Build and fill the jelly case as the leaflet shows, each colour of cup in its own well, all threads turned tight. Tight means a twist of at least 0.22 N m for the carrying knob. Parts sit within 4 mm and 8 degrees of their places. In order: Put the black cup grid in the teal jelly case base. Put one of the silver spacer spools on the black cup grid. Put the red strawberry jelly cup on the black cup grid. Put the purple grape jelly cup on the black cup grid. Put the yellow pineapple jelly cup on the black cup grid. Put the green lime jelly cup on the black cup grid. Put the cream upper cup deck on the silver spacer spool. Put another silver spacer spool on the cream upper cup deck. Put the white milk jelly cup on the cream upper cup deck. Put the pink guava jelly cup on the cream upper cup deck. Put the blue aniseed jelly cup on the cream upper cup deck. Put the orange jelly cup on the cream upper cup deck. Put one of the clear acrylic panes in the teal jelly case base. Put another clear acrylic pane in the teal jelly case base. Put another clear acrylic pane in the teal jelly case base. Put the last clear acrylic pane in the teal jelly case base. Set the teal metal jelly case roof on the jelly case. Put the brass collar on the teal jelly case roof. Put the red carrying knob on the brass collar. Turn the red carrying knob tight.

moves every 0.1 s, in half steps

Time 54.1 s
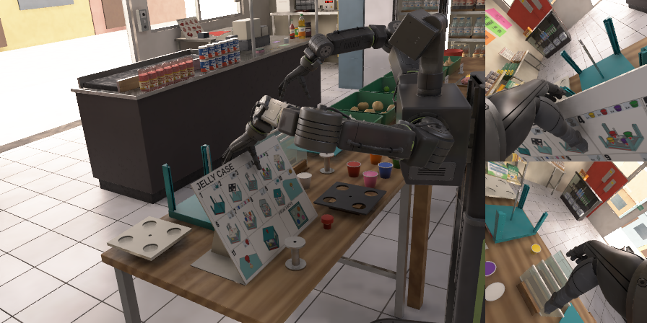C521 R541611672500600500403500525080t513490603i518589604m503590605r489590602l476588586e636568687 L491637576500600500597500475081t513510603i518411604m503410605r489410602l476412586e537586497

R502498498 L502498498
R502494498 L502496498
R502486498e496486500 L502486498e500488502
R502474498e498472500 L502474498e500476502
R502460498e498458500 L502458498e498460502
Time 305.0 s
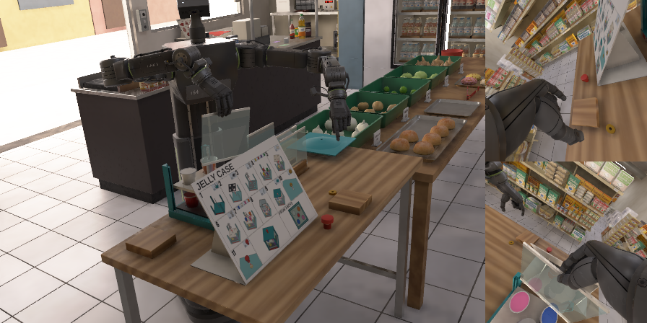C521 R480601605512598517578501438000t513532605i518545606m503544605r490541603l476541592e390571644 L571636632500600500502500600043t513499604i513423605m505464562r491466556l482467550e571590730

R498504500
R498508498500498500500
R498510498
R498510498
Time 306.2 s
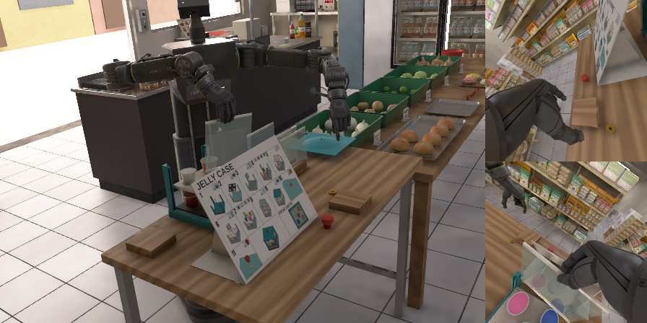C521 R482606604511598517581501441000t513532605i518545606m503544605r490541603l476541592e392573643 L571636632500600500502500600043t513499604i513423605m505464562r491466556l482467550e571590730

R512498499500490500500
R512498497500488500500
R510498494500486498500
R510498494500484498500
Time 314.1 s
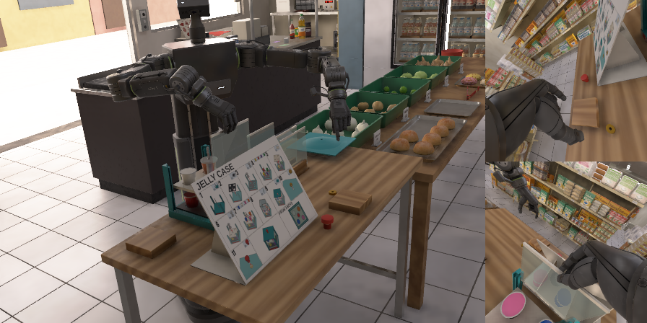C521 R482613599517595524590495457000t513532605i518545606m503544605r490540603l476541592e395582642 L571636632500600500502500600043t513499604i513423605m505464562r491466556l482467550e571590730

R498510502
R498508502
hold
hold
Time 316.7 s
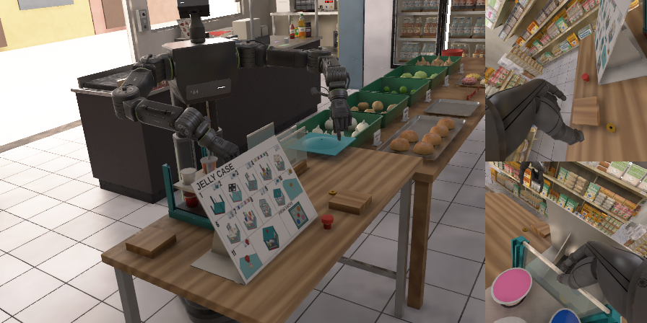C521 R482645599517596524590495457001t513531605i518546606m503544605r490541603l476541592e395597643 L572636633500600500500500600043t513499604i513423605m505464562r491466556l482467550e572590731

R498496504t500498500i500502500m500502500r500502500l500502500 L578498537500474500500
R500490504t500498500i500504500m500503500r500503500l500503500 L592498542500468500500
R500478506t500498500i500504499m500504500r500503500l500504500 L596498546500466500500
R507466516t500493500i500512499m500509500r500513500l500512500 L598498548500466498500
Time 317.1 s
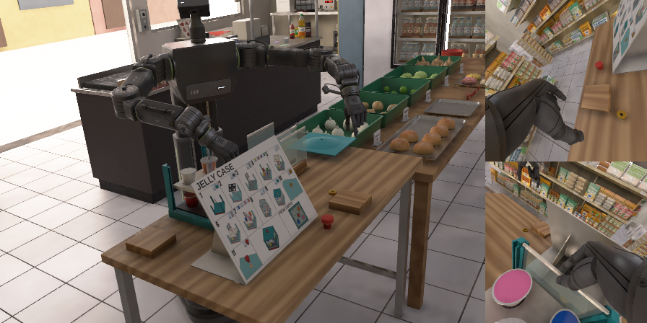C521 R483644600517596524590495457006t513529605i518548607m503547605r490544603l476544592e395596643 L587636639499600500483499598043t513499604i513423605m505464562r491466556l482467550e574590737

R519456533i500511499m500508500r500511500l500514500 L598498548500466498500
R534452558i500506499m500506500r500508499l502507500 L592498544500468498500
R549454580498500500500t500499499r500504499l501505500 L580498538500472500500e502494510
R560458597498498502500 L559498529500480500500e502490502
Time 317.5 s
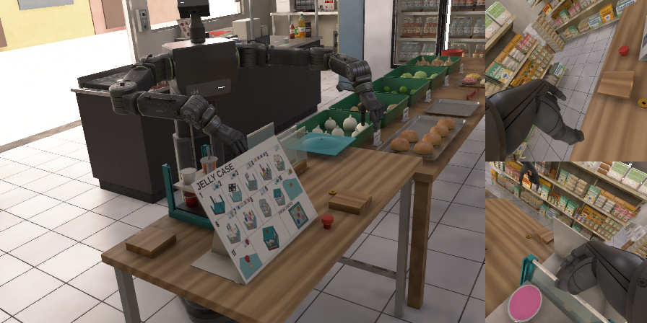C521 R488636608517596524590495457020t513523605i517556605m503555605r490554602l478556592e394592643 L604636647500600500464499593043t513499604i513423605m505464562r491466556l482467550e575590741

R565462605496498502500e526460493 L531498517e500494498
R567468609
R569474611498498502500
R569484611498498502500
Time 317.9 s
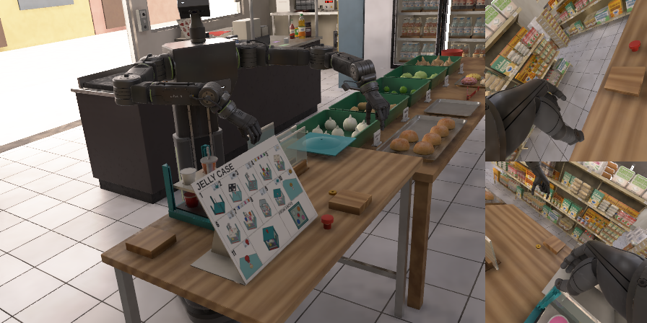C521 R500631626515596522591495458019t513523604i517556605m503555605r490556602l477558592e399585642 L608636649499600500460499592043t513499604i513423605m505464562r491466556l482467550e575589741

R569490611
R569496613498498500500e568482501
R569498613498498500500
R569500613498498502500
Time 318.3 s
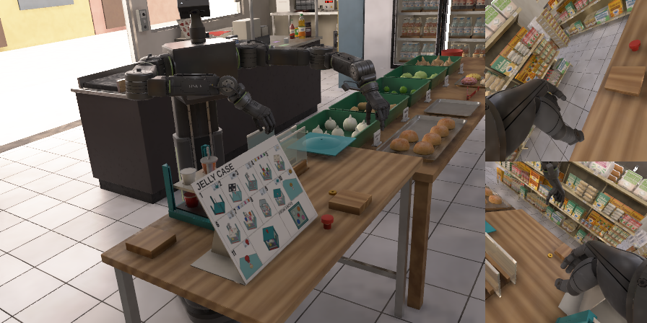C521 R512630645514597521591496459019t513523604i517556605m503555605r490556602l477558592e410582642 L608636649500600500460499592043t513499604i513423605m505464562r491466556l482467550e575589741

R569506611498498502500
R567514609
R567524607496498500500
R565534607e595516528
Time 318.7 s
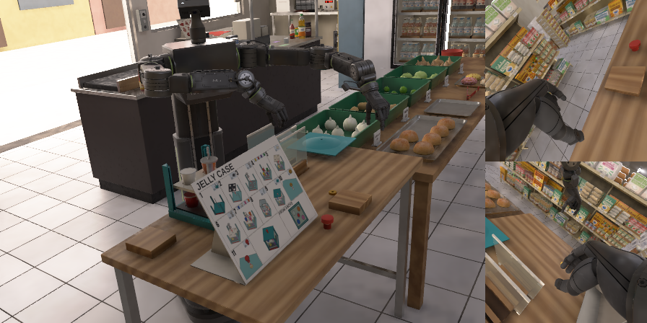C521 R525632663512597519592497460019t513523604i517556605m503555605r490556602l477558592e425583644 L608636649500600500460499592043t513499604i513423605m505464562r491466556l482467550e575589741

R565540607498498502500
R560538599498500502500
R550534586
R535524564498500500500e553534530
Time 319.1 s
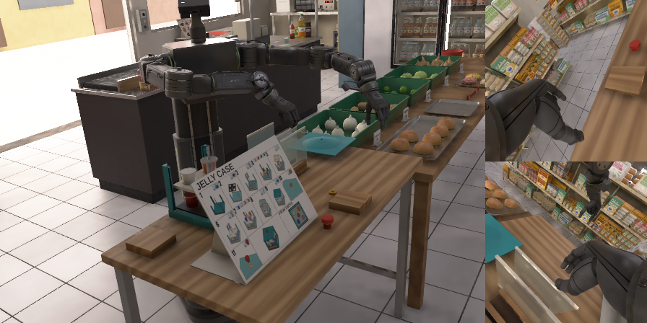C521 R536639680510598518592497460019t513523604i517556605m503555605r490556602l477558592e441586651 L608636649500600500460499592043t513499604i513423605m505464562r491466556l482467550e575589741

R518512535
R505504514
hold
hold
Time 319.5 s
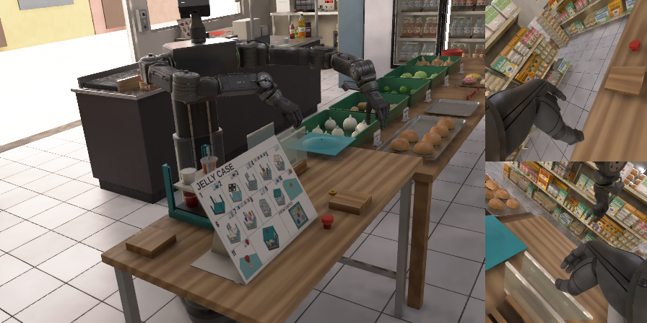C521 R539641685511598518592497461019t513523604i517556605m503555605r490556602l477558592e445589653 L608636649500600500460499592043t513499604i513423605m505464562r491466556l482467550e575589741

hold
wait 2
R496500500
hold
hold
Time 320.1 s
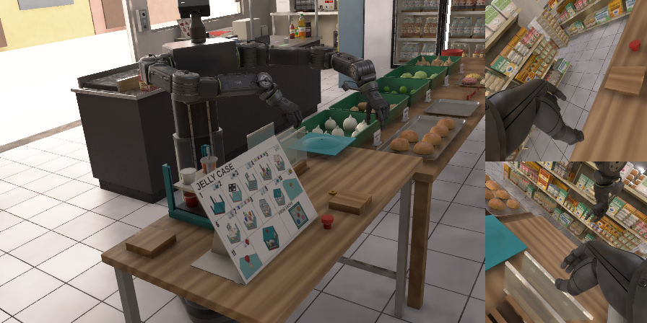C521 R539641684511598518592497461019t513523604i517556605m503555605r490556602l477558592e445589653 L608636649500600500460499592043t513499604i513423605m505464562r491466556l482467550e575589741

R496498500
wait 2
R496498502
R496500502
R496514500e500522502
R494530498e494544502
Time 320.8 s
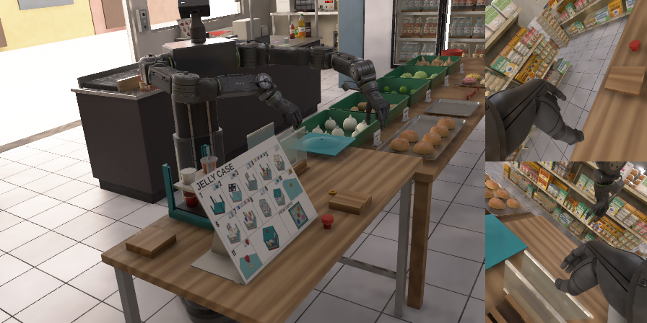C521 R538642684511598518592497461019t513523604i517556605m503555605r490556602l477558592e444590653 L608636649500600500460499592043t513499604i513423605m505464562r491466556l482467550e575589741

R494544498500500502500e498552506
R494550498e496556508
R496544500e498552510
R496534502e496544508
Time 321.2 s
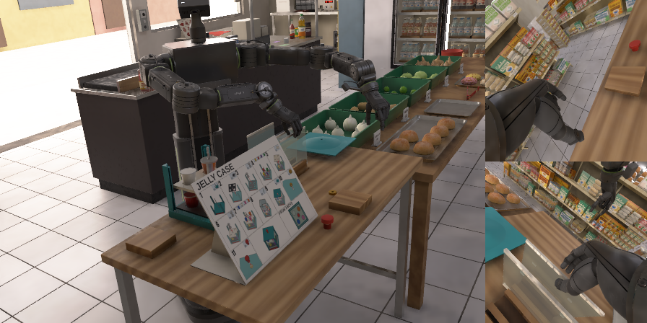C521 R538650684510598518592498461019t513523604i517556605m503555605r490556602l477558592e443599654 L608636649500600500460499592043t513499604i513423605m505464562r491466556l482467550e575589741

R496520502
hold
hold
Rt500502500i500498500m500498500r500498500l500497500
Rt500504500i500496500m500496500r500496500l500495500
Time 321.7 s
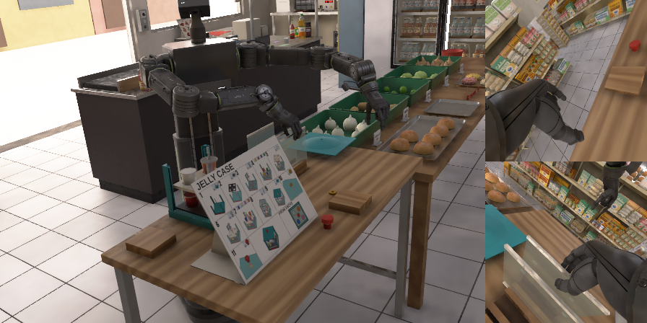C521 R538652684510598518592498461019t513524604i517555605m503555605r490556602l477557592e443603654 L608636649500600500460499592043t513499604i513423605m505464562r491466556l482467550e575589741

Rm500496500r500496500l500495500
Rt500503500i500496500m500496500r500496500l500494500
Rt500503500i500496500m500496500r500496500l500494500
Ri500496500m500496500r500496500l500494500
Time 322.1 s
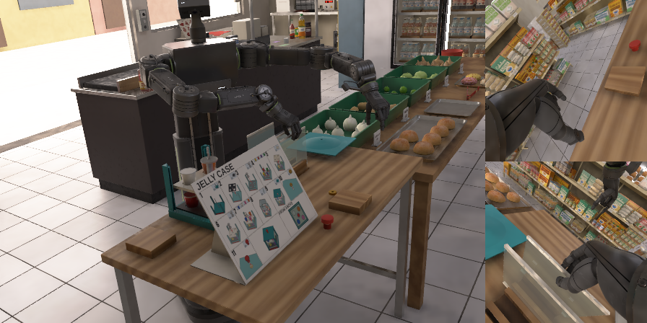C521 R538652684510598518592498461009t513528604i517550605m503550605r490550602l477550592e443603654 L608636649500600500460499592043t513499604i513423605m505464562r491466556l482467550e575589741

Rt500503500i500496500m500495500r500496500l500494500
Rt500503500i500495500m500495500r500496500
Rt500503500i500495500m500495500r500495500
Rt500501500i500497500m500498500r500495500
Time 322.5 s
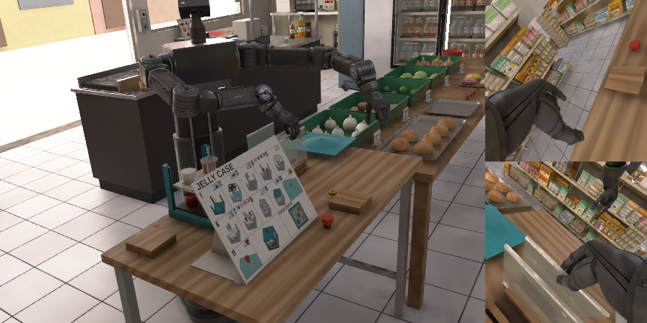C521 R538652684510598518592498461002t513530604i518546606m503544605r490545602l477544592e443603654 L608636649500600500460499592043t513499604i513423605m505464562r491466556l482467550e575589741

Rt500504499i500498499r500495500l500498500
Rt501509497i500497498m500500499
Rt501512495i500495497m501499498
Rt501510496
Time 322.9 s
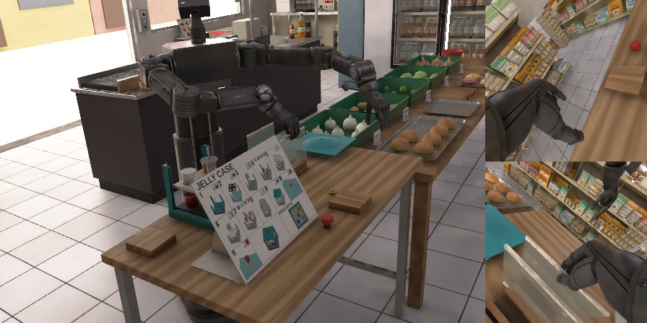C521 R538652684510598518592498461000t513532604i518546605m503544605r490541602l477542592e443603654 L608636649500600500460499592043t513499604i513423605m505464562r491466556l482467550e575589741

Rt500510497i499492498m500497499r500498499l500499500
hold
Ri499492497
hold
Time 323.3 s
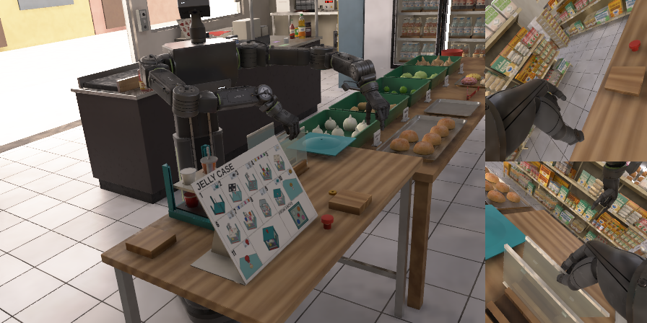C521 R538652684510598518592498461000t513532604i517545605m503543605r489540602l476541592e443603654 L608636649500600500460499592043t513499604i513423605m505464562r491466556l482467550e575589741

hold
R498488502
R496476502t500509497i500494498
R496462500
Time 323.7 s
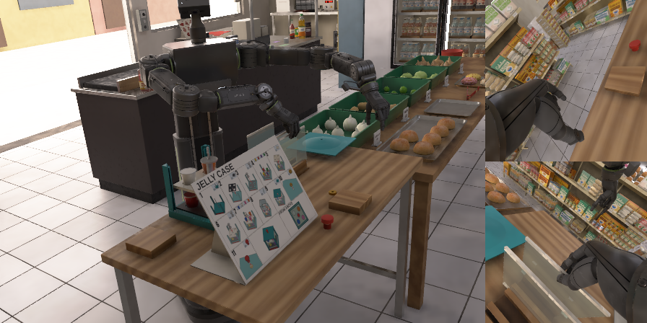C521 R538650684510598517592498461000t513532604i518546605m503543605r489540602l477541592e443602654 L608636649500600500460499592043t513499604i513423605m505464562r491466556l482467550e575589741

R494452500m501498499
R490438498500498500500
R486424495
R482410493t500508497
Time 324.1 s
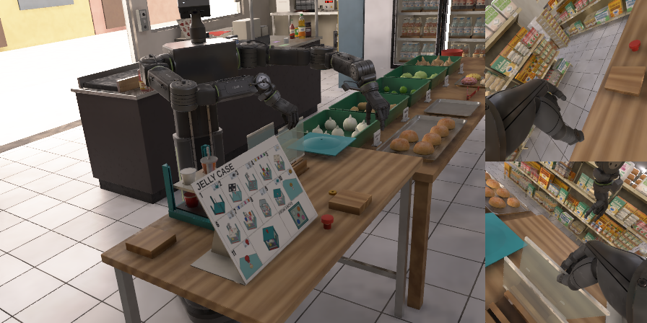C521 R537640683510598517592498461000t513532604i518545606m504543605r489540602l477541592e442597652 L608636649500600500460499592043t513499604i513423605m505464562r491466556l482467550e575589741

R480400491500496500500i499494498m500499500e489440485
R476390489
R475382485500496500500
R471378485502494502500
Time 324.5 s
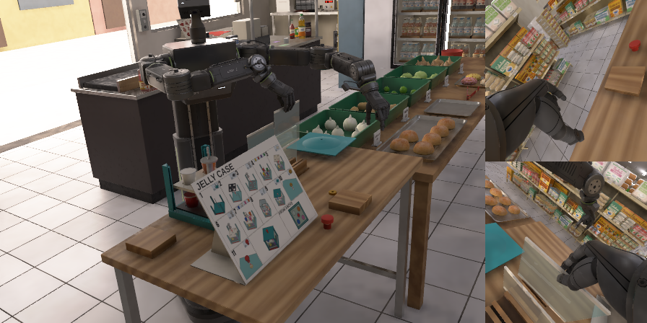C521 R533621681509598518593498463000t513532604i518546606m504543605r489540602l477541592e439587650 L608636649500600500460499592043t513499604i513423605m505464562r491466556l482467550e575589741

R467378481e472434489
R459386478500494500500e460420488
R451396472500494500500e452426488
R439412467500494500500e441444485
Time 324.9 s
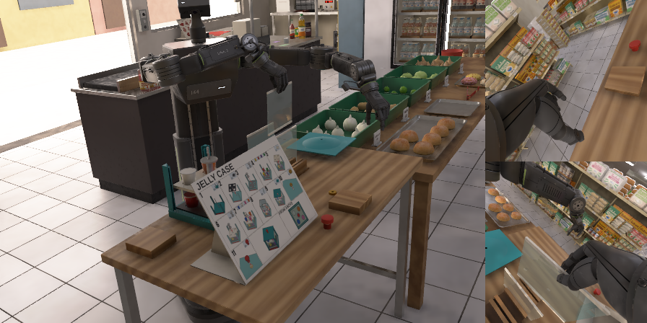C521 R526602676509598518594498466000t513532604i518546606m504543605r489540602l477541592e433574647 L608636649500600500460499592043t513499604i513423605m505464562r491466556l482467550e575589741

R430426459500494502500
R420446452500494502500
R410460446502494502500e411486482
R399478439e397486485
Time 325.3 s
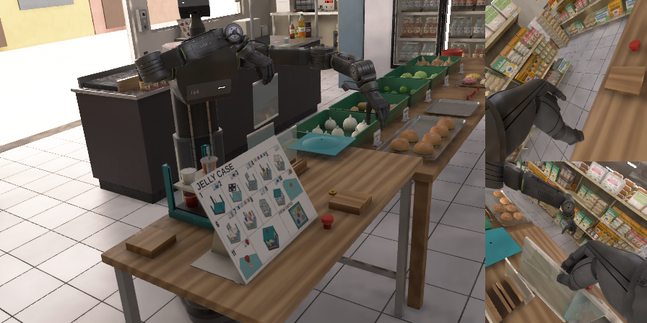C521 R513593668507598519595499470000t513532604i518546606m504543605r489540602l477541592e420569644 L608636649500600500460499592043t513499604i513423605m505464562r491466556l482467550e575589741

R391488435500494502500e384500487
R387496431500494502500e384512493
R385498431
R385502429502496502500
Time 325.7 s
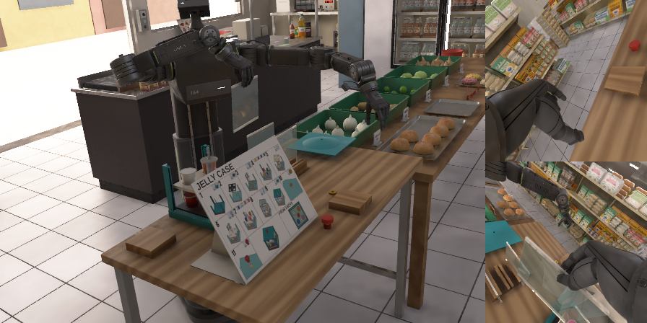C521 R494591656507598519596499472000t513532604i518546606m504543605r489540602l477541592e400570643 L608636649500600500460499592043t513499604i513423605m505464562r491466556l482467550e575589741

R385502429500494502500
R383502429500494502500
R383504431500494502500e401514526
R385508431500494502500e405506532
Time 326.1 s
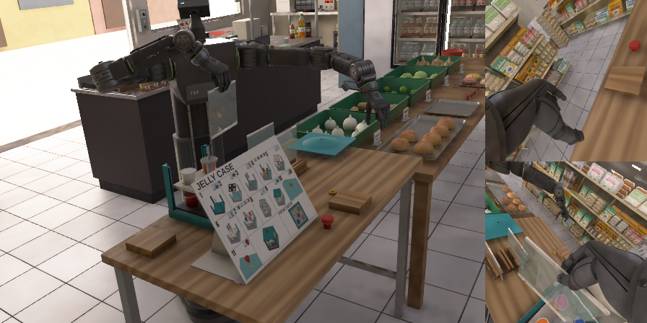C521 R474592644506598520597499476000t513532604i518546606m504543605r489540602l477541592e381575646 L608636649500600500460499592043t513499604i513423605m505464562r491466556l482467550e575589741

R389516433e416510532
R395522437500496502500e429520531
R402528442502496502500e439524529
R414532448502494502500
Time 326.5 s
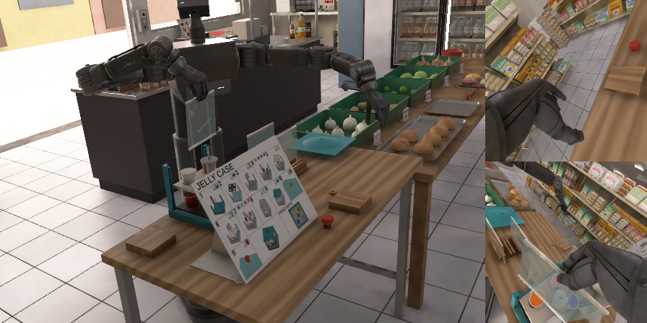C521 R457596633505598520598500478000t513532604i518545606m504544605r489540602l477541592e367577652 L608636649500600500460499592043t513499604i513423605m505464562r491466556l482467550e575589741

R426534455
R438536463500496502500
R449536472
R467526483
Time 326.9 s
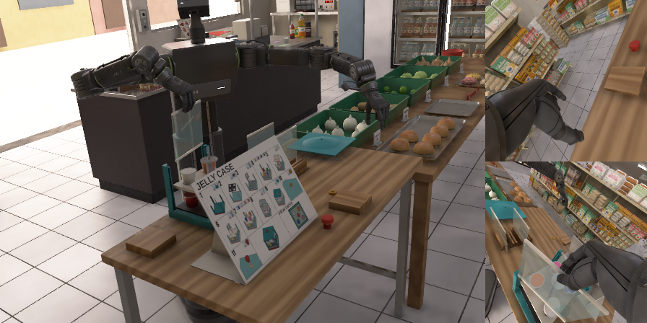C521 R446602627504598521598500480000t513532604i518545606m504544605r489540602l477541592e360581655 L608636649500600500460499592043t513499604i513423605m505464562r491466556l482467550e575589741

R482514493
hold
hold
R500498502
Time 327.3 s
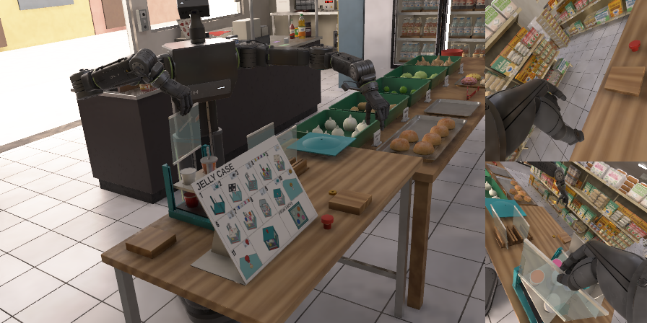C521 R445604626504598521598501480000t513532604i518545606m504544605r489540602l477541592e359582656 L608636649500600500460499592043t513499604i513423605m505464562r491466556l482467550e575589741

hold
R500496500
R504496500
R510494500502502498500
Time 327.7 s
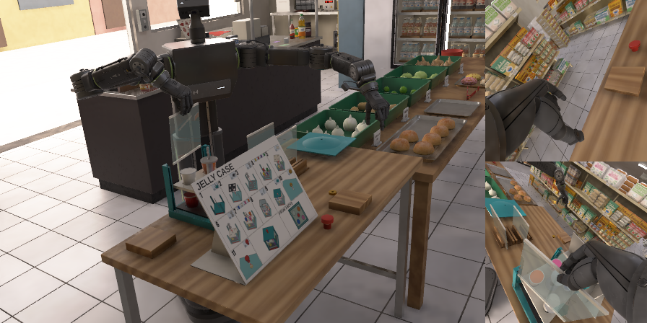C521 R446603626504598521598501480000t513532604i518545606m504544605r489540602l477541592e360582656 L608636649500600500460499592043t513499604i513423605m505464562r491466556l482467550e575589741

R512496501504502498500
R512498501504502498500
R508504500m500498498
R504508502
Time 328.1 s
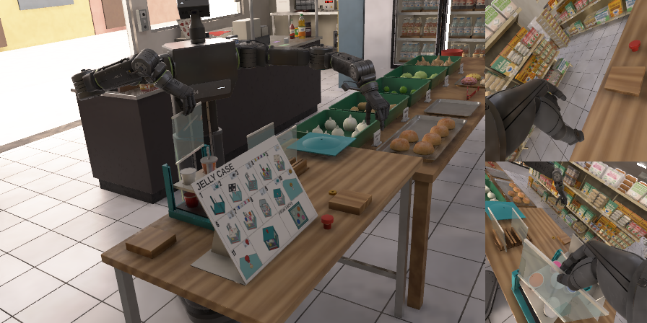C521 R448604626505597523598500479000t513532604i518545606m504543605r489540602l477541592e361582655 L608636649500600500460499592043t513499604i513423605m505464562r491466556l482467550e575589741

R500512504
R498510506500502500500
R496508510502504500500
R493504512
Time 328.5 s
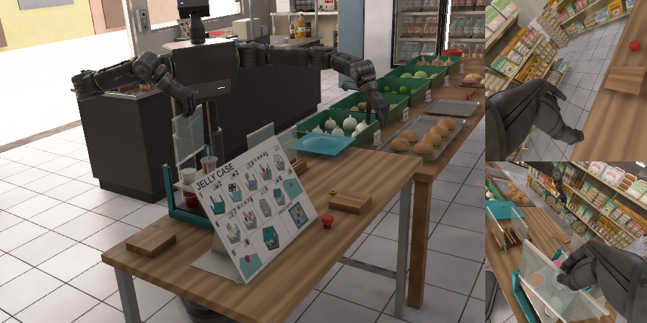C521 R448605626505597523598500478000t513532604i518545606m504543604r489540602l477541592e361583655 L608636649500600500460499592043t513499604i513423605m505464562r491466556l482467550e575589741

R491502514500506500500
R489498514500506500500
R489498514500510500500
R487498511500512500500
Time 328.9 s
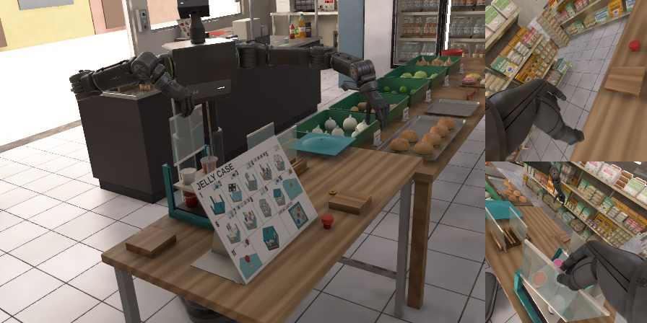C521 R446606628506597523596500473000t513532604i518545606m504543604r489540602l477541592e358583657 L608636649500600500460499592043t513499604i513423605m505464562r491466556l482467550e575589741

R485498511500514500500i500493497m500499500
R485498511500514500500
R486500509500516500500
R486500507500516500500
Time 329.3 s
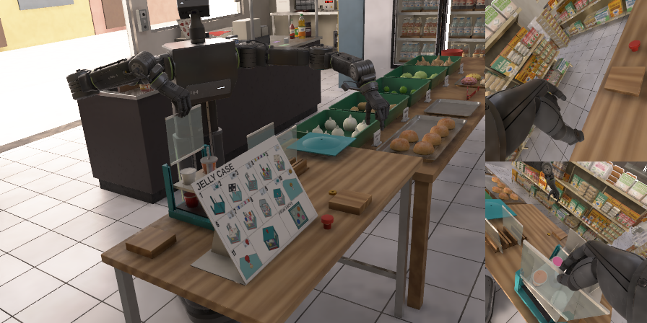C521 R444606630508597522594500465000t513531604i518545605m504543605r489540602l477541592e355583660 L608636649500600500460499592043t513499604i513423605m505464562r491466556l482467550e575589741

R486500507500516500500
R488502505500512500500
R492504504
R496508500
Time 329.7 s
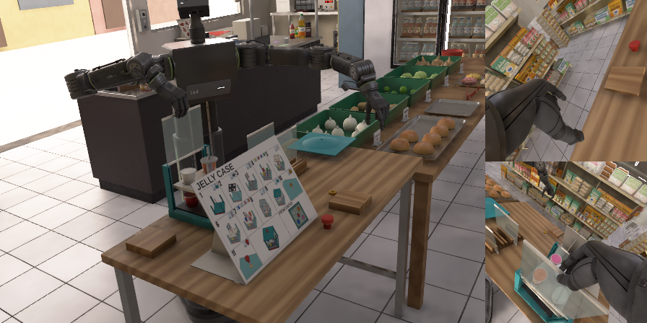C521 R442607630510597522591500459000t513531604i518545605m504543605r489540602l477541592e352583662 L608636649500600500460499592043t513499604i513423605m505464562r491466556l482467550e575589741

R500510498
R502512498
R498498502
hold
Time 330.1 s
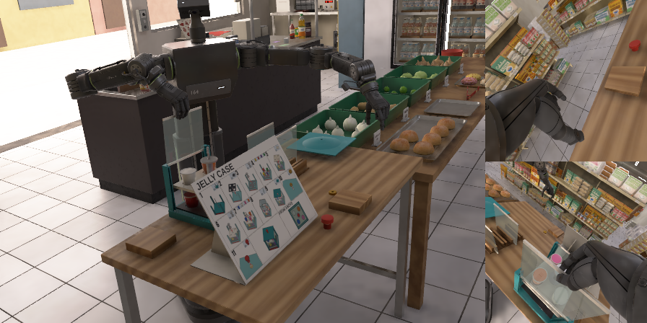C521 R443607630509597522591500459000t514532604i518545605m504543605r489540602l477541592e353583662 L608636649500600500460500592043t513499604i513423605m505464562r491466556l482467550e575589741

hold
hold
hold
hold
R500492502
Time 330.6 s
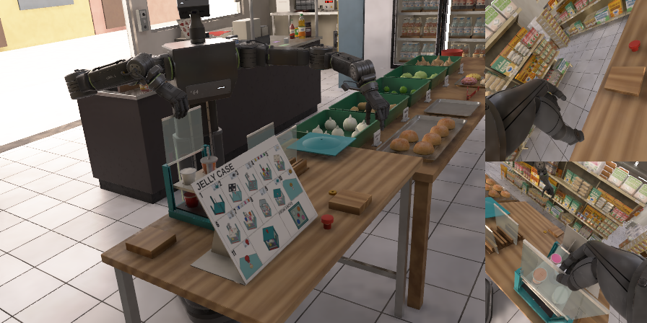C521 R442607630509597522591500459000t514532604i518545605m504543605r489540602l477541592e352583662 L608636649500600500460499592043t513499604i513423605m505464562r491466556l482467550e575589741

R500484502
R502478500500498500500
R504476498500494500500
R506478496500492500500
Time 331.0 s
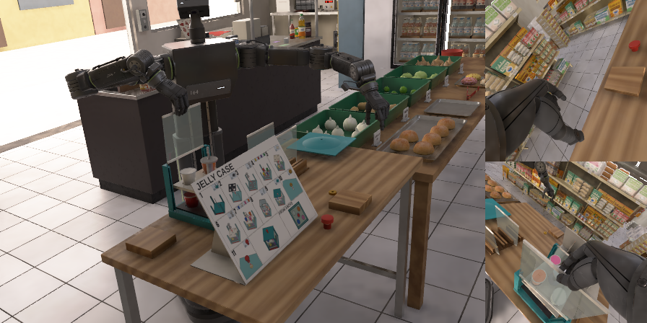C521 R443604630509597522592501461000t514532604i518545605m504543605r489540602l477541592e353582661 L608636649500600500460499592043t513499604i513423605m505464562r491466556l482467550e575589741

R510480494500488498500
R512486493500486498500
R514492491500482500500
R516496491500482500500
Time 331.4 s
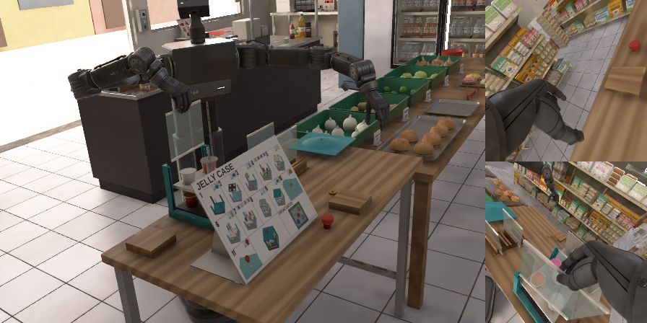C521 R445602628507597523595500469000t514532604i518545605m504543605r489540602l477541592e357582658 L608636649500600500460499592043t513499604i513423605m505464562r491466556l482467550e575589741

R516498491498482500500
R514500491498484500500
R512500493500488500500
R506500496500492500500
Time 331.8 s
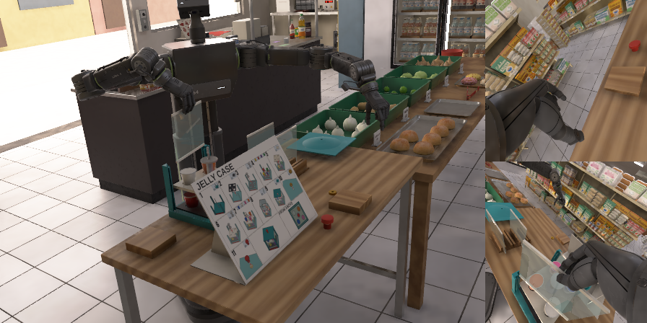C521 R448602626505597523597500478000t514532604i518545605m504543605r489540602l477541592e361582655 L608636649500600500460499592043t513499604i513423605m505464562r491466556l482467550e575589741

R502498500
hold
hold
hold
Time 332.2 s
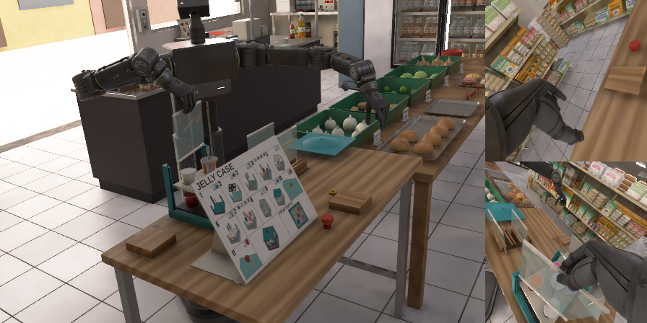C521 R448602626505597523598500479000t514532604i518545605m504543605r489540602l477541592e362582655 L608636649500600500460499592043t513499604i513423605m505464562r491466556l482467550e575589741

hold
R500498502
hold
hold
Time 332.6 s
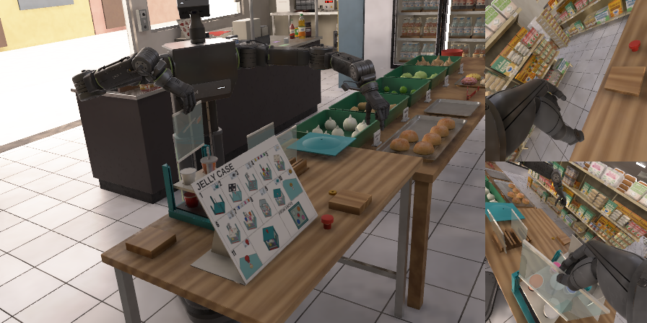C521 R448602626505597523598500479000t514532604i518545605m504543605r489540602l477541592e362582654 L608636649500600500460499592043t513499604i513423605m505464562r491466556l482467550e575589741

hold
R496500504t498508497
R494502504502502498500
R490504504504502498500
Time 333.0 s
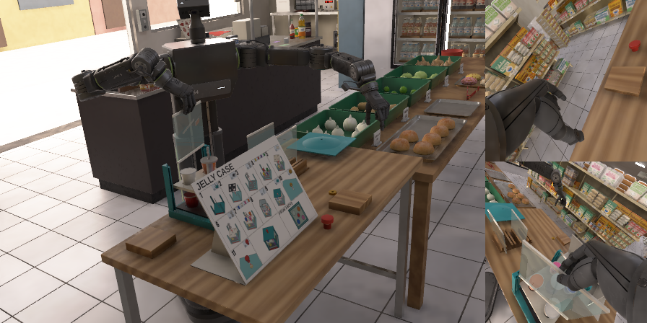C521 R448603626506597524598500478000t513531604i518545605m504543605r489540602l477541592e361582655 L608636649500600500460499592043t513499604i513423605m505464562r491466556l482467550e575589741

R490508504504502498500
R492510504
R494512504502502500500
R496512506
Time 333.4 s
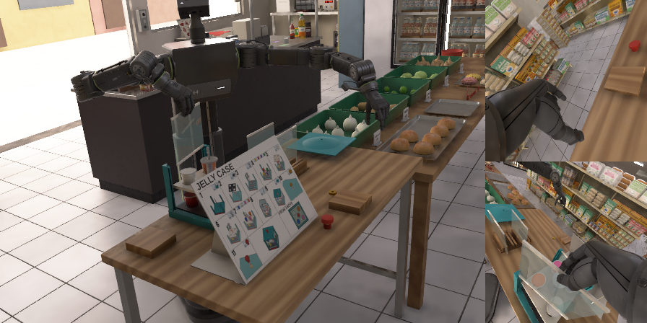C521 R447605626506596526597500477000t513531604i518545605m504543605r489540602l477541592e360583656 L608636649500600500460499592043t513499604i513423605m505464562r491466556l482467550e575589741

R496510508500502500500
R493504512500504500500
R491500514
R491498516500506500500
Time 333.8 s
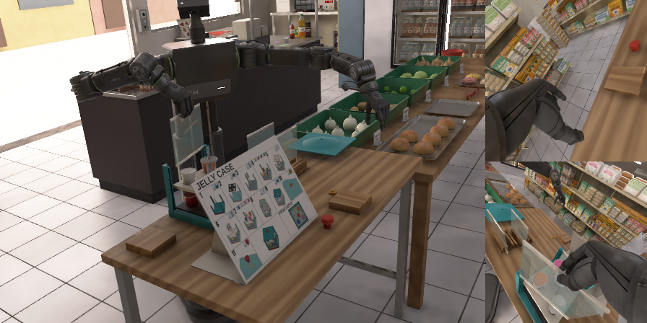C521 R446606628507596526597500475000t513531604i518545605m504543605r489540602l477541592e358584657 L608636649500600500460499592043t513499604i513423605m505464562r491466556l482467550e575589741

R489498514500508500500
R489498514500510500500
R487498511500512500500
R485498511500514500500
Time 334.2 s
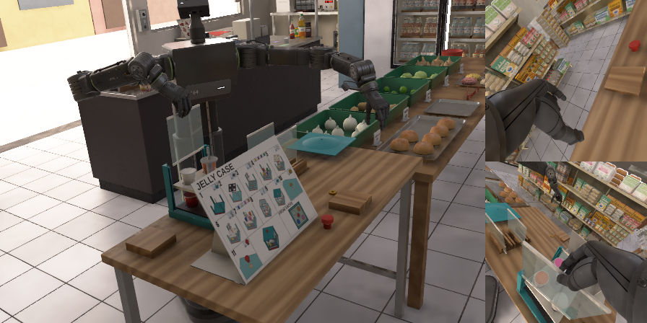C521 R444606630508596525595500469000t513531604i518545605m504543605r489540602l477541592e356584659 L608636649500600500460499592043t513499604i513423605m505464562r491466556l482467550e575589741

R486498509500516500500
R486498509500516500500
R488500507500516500500
R488500507500514500500
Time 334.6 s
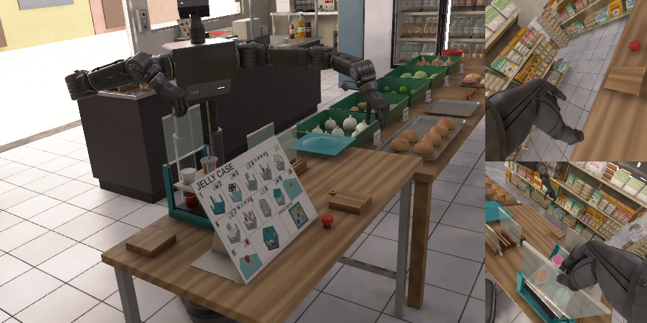C521 R442606631511596524592500460000t513531604i518545605m504543605r489540602l477541592e352583662 L608636649500600500460499592043t513499604i513423605m505464562r491466556l482467550e575589741

R490502506500510500500
R494506504
R498508502
R500510498
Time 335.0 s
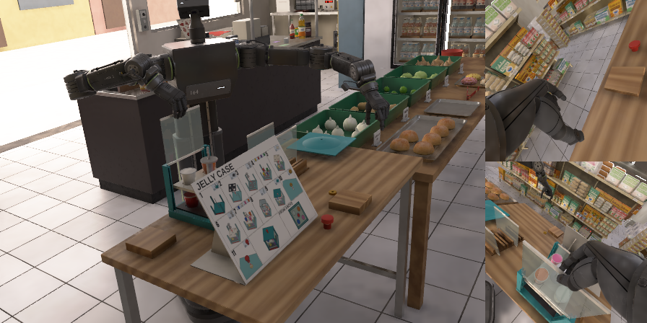C521 R441607631511596524590500457000t513531604i518545605m504543605r489540602l477541592e351584663 L608636649500600500460499592043t513499604i513423605m505464562r491466556l482467550e575589741

R500512498
R500512498
R500510498
hold
